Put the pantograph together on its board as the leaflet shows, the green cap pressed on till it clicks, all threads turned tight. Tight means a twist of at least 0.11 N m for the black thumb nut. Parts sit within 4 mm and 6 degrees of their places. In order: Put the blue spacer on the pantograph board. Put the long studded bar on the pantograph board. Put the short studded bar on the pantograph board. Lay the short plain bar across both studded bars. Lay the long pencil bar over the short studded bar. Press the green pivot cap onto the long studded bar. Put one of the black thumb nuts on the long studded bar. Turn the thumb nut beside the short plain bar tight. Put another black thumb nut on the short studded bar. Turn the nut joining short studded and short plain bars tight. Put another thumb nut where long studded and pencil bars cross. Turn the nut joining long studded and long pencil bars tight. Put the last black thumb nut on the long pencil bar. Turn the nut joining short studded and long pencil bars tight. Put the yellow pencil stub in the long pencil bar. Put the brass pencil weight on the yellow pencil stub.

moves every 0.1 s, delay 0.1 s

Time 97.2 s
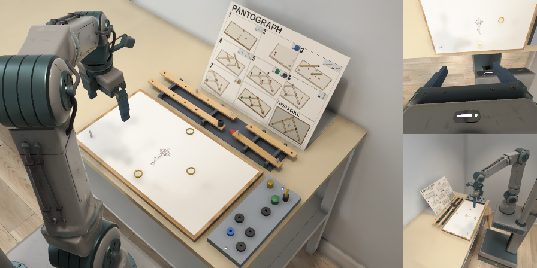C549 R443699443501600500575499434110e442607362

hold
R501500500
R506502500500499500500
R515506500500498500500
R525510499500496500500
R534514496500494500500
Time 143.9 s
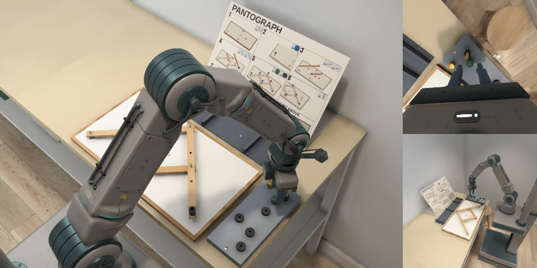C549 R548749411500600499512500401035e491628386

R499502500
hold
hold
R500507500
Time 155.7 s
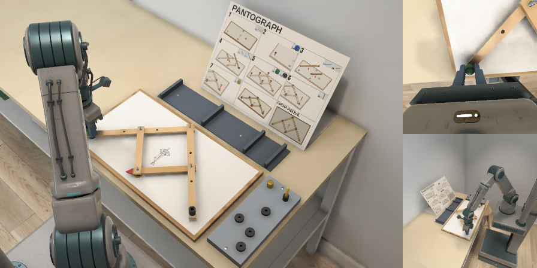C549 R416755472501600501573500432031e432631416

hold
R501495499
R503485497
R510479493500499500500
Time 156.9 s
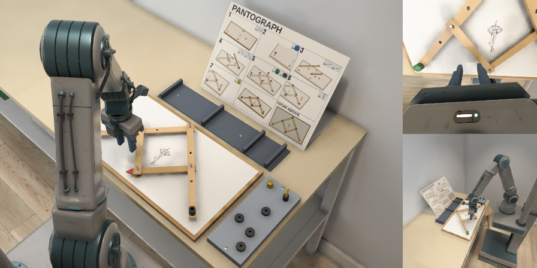C549 R449746449500600501583500444034e448618397

R551500464499494500500
R551500465500494500503
R551500464500494500500
R551500464500493499500
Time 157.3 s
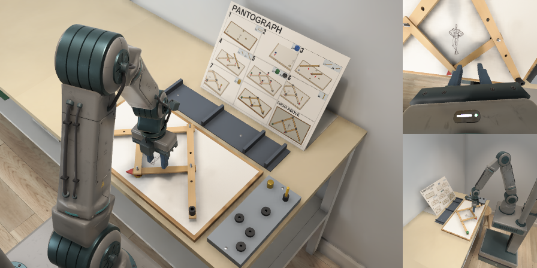C549 R472746433499600500588501452037e457615387

R551500464499493499500
R551500464499494500500
R551500464500494500500
R551500464500493499500
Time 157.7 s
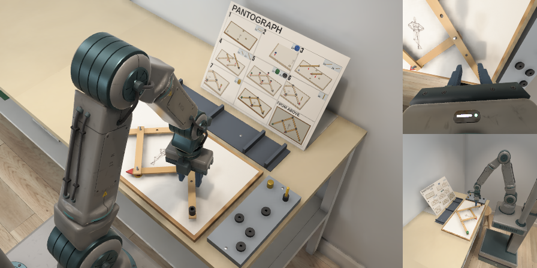C549 R494746418499600500592501461037e466614379

R551501465499493499500
R548502467499494499503
R540504472500495500500
R530507478500496500500
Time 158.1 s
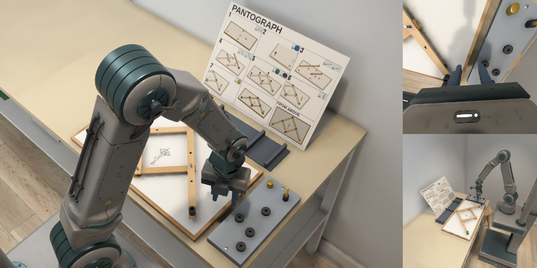C549 R516747403500600500595500470040e475615373

R520510486
R510510493500499499500
R504505498
hold
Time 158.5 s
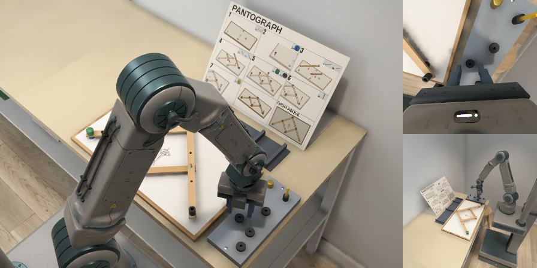C549 R523751398500600500596500473040e483618371

R500500500
hold
R500503500
R500510500
R500515500
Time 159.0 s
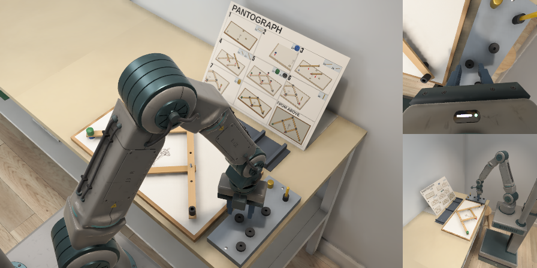C549 R523752398500600500596500473040e483619372

R500514500
R499511500
R500507500
R500504500
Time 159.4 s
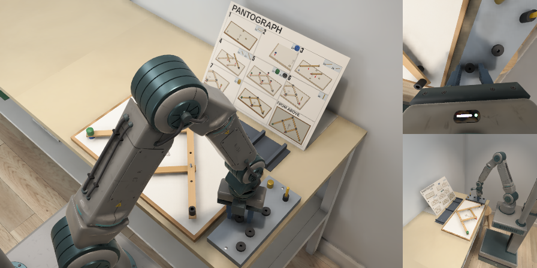C549 R523758398500600500596500473040e488621374

hold
hold
R500500500499500500472
hold
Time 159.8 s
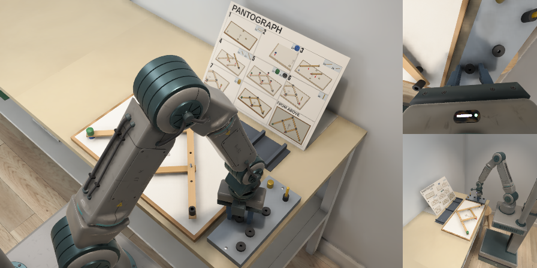C549 R523758398500600500596500473034e488622375

R500500500500500500500
hold
hold
hold
R500487500
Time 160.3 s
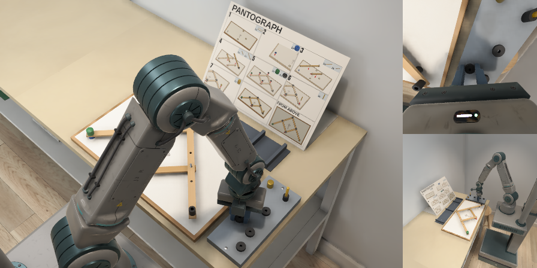C549 R523758398500600499596500473024e488622375

R499475501500499500500
R495472505500493500500
R489476512500484500500
R479483524500470500500
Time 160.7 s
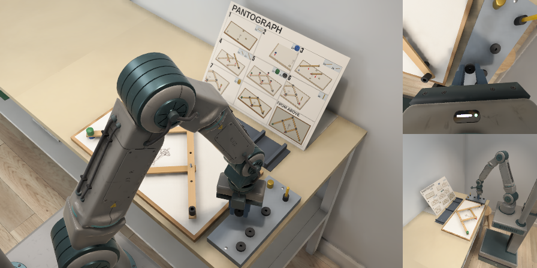C549 R522750399500600499597499477024e482618372

R468489534500457501500
R464495540500450501500
R462499541500448500500
R462500542501448500500
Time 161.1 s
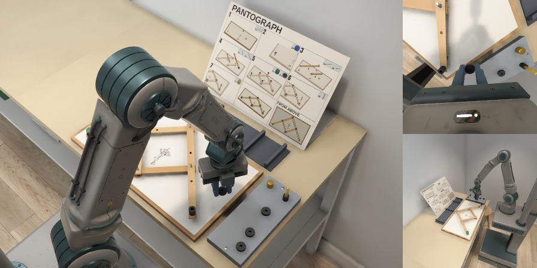C549 R510744412500600499594500535024e476615372

R462500542501448501500
R463500542500448501500
R462500542500447500500
R462500542501447500500
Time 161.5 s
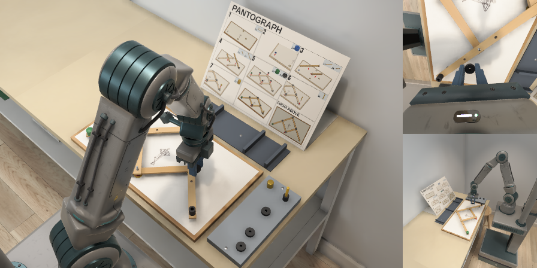C549 R493744430500600499540501592024e476617378

R462500541501448501500
R463500541500448501500
R462500542500448500500
R462500542501448500500
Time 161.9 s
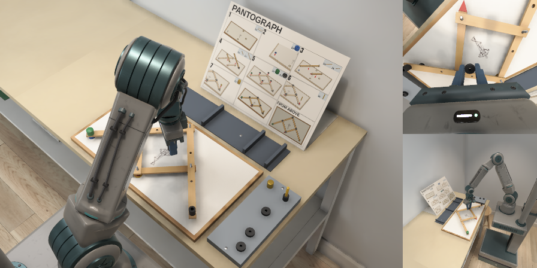C549 R477745448500600499462501592024e480622388

R463501541501448500500
R465502539501451500500
R468503535500456501500
R477506525500468501500
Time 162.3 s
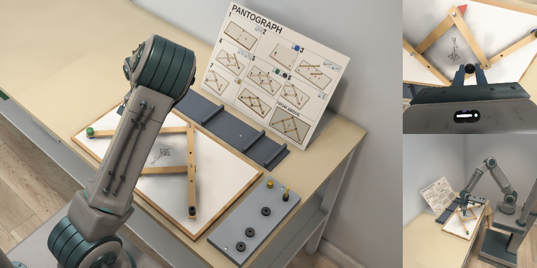C549 R460745466501600499408501539024e484632402

R487508515501481500500
R494505506501491500500
hold
R501500500
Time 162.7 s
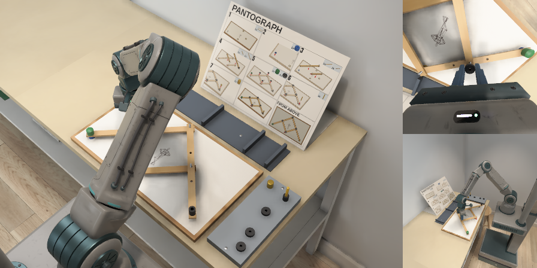C549 R453748474501600500400501506024e485639409

hold
hold
R500502500
R500505500
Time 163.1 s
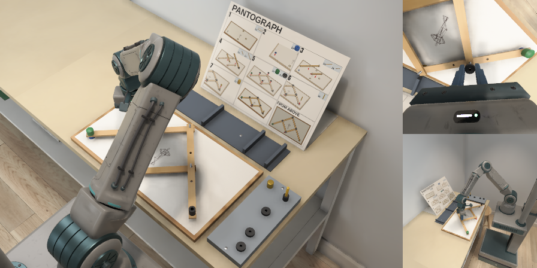C549 R453748474501600500400501505024e485639409

R500506500
R500506500
R500505500
R500505500
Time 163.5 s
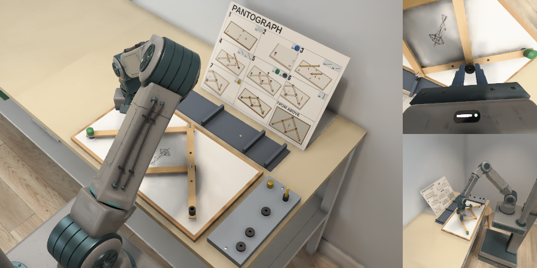C549 R453750474501600500400501506024e485640410

R500506500
R500506499
R500499500
hold
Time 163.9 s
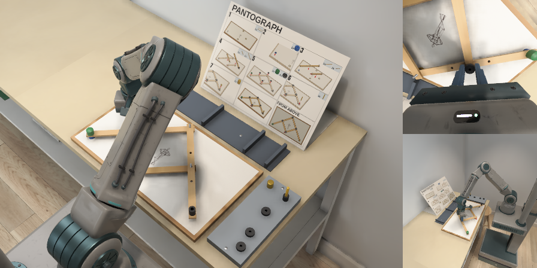C549 R453752474501600500400501506024e485641411

hold
hold
hold
hold
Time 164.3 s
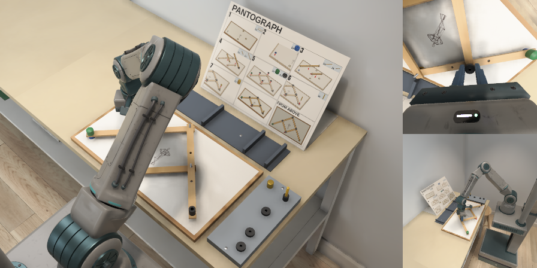C549 R453751474501600500400501506024e485641411

R500498500
R500497500
hold
hold
hold
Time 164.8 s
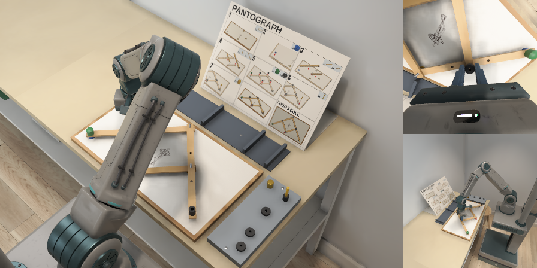C549 R453751474501600500400501506024e485640411

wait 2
R500501500
R500503500
R500505500
R500506499
R500506499
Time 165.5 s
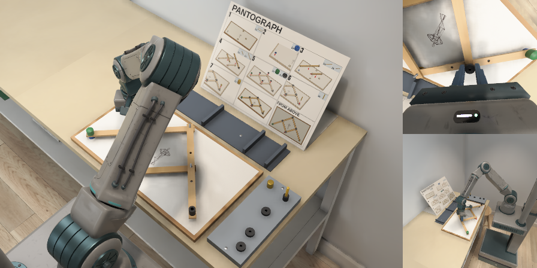C549 R453752474501600500400501506024e485641411

R500505500
R500503500
R500502500
hold
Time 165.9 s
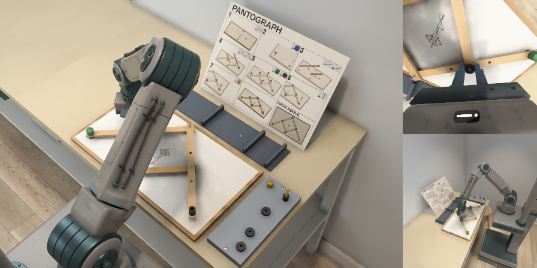C549 R453754474501600500400501506024e485642412

hold
R500502500500518500500
R500501500500538500500
R500501500500550500500
R500502501500556500500
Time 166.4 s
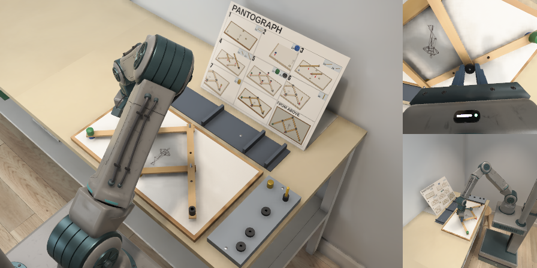C549 R453754474501600500409501541024e482640412

R500502500500559500500
R500502500500560500500
R500502500500560500500
R500502500500559500500
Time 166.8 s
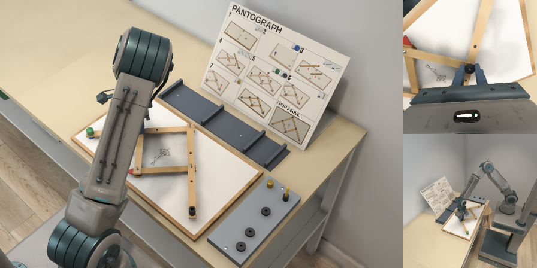C549 R453754474501600500474500597024e473635413

R501502500500559500500
R501502500500560500500
R501502500500560500500
R501502500500560500500
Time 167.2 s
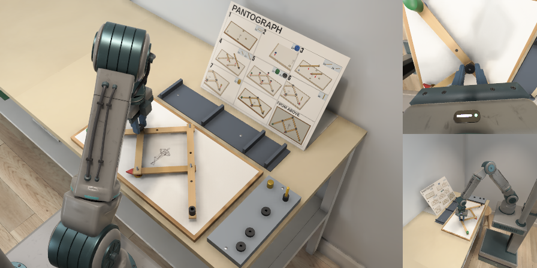C549 R453753474501600500559499581024e463632413

R500502500500559500500
R500502500500559500500
R500502499500560500500
R500502499500560500500
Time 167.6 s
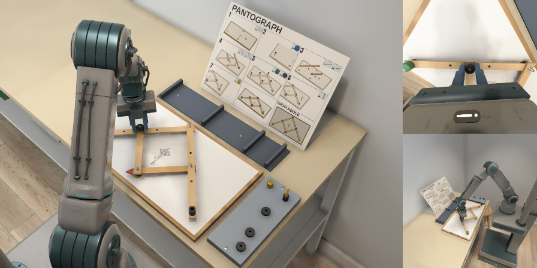C549 R453753474501600500600499505024e454631414

R500502499500559500500
R500502499500559500500
R500502499500560500500
R500502499499560500500
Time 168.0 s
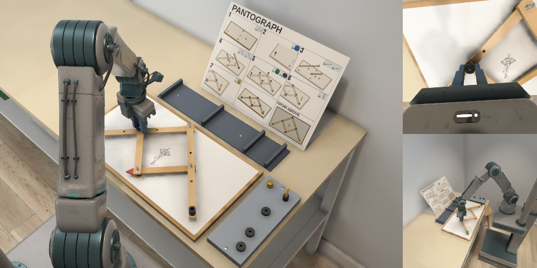C549 R453753474501600501566500425024e445630415

R500502499499559500500
R500501500500559500500
R500501500500560500500
R499501500500560500500
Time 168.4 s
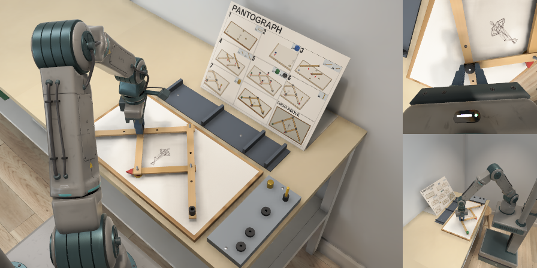C549 R453753474500600500483500401024e436631416

R499501500500559499500
R499501500500559499500
R500501500500559500500
R500501500501557500500
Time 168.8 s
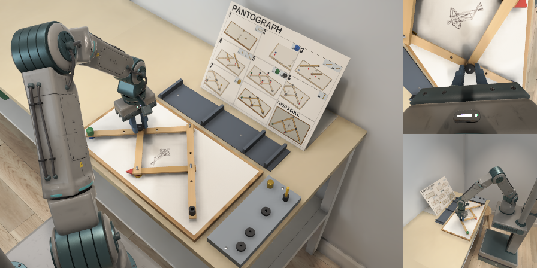C549 R453753474501600500412500452024e427633417

R500501500501548500500
R500501500500537500500
R500501500500527500500
R500501500500520500510
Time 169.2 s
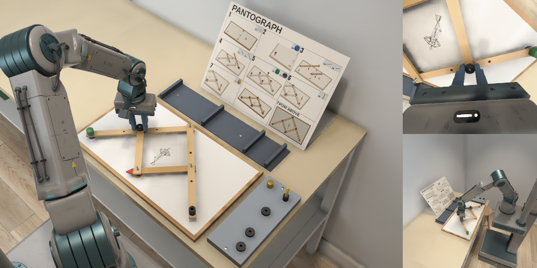C549 R453753474501600500401501516024e419636417

R500501500500511500500
hold
hold
R500500500500497500500
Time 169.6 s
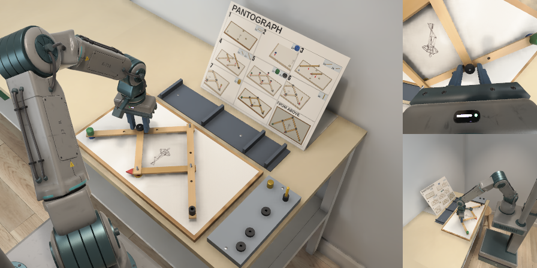C549 R453754474501600500404501530034e417637418

R500500500500481500500
R500499500500464500500
R501499499500451500500
R500499499500444500500
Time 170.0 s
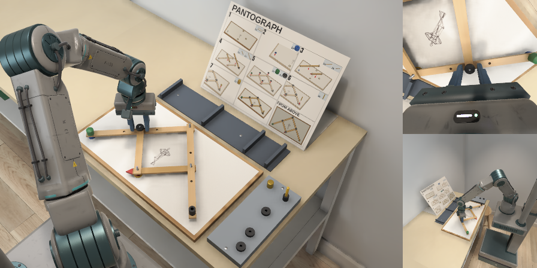C549 R453754474501600500400501493034e420636417

R500499500499442500500
R500499500500441500500
R501500500500441500500
R501500500500441500500
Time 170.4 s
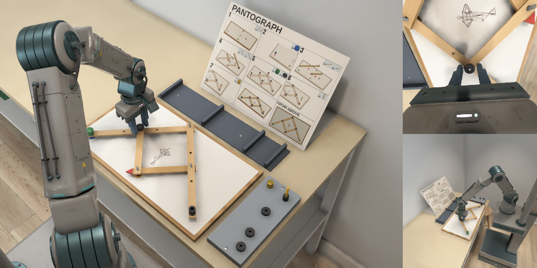C549 R453753474501600500443501418034e429632416

R500500500500441500500
R500500499499441500500
R500500500499441500500
R500500501500442500500
